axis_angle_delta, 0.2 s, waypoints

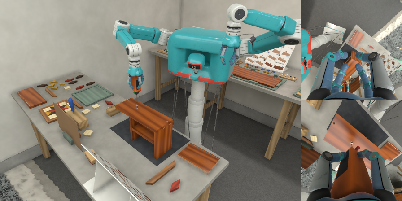R 476 -226 384, 0 -1 -100, 39 92 -1, 35, tips 0 -25 122, 26 0 122, 0 23 122, -22 0 122. L 382 242 587, 1 0 -100, 44 90 0, 29, tips 0 21 123, 22 0 123, 0 -21 123, -22 0 123. Base. Camera 1391 413 967, -73 -43 -52, -50 87 -2

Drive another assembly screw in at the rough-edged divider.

right position: -0.1 -0.1 -1.0; rotation: 0.35 0.15 -0.92 1.1; gripper: 2.1; thumb: -0.1 3.3 -2.2; index: -4.5 0.0 -3.6; middle: 0.0 -4.4 -3.9; ring: 4.3 0.0 -3.8
left position: 0.2 -0.1 0.0; rotation: -0.56 0.78 0.29 0.3; gripper: 2.9; thumb: 0.0 0.0 0.0; index: 0.0 0.0 0.0; middle: 0.0 0.0 0.0; ring: 0.0 0.0 0.0
base: 0.0 0.0 0.0
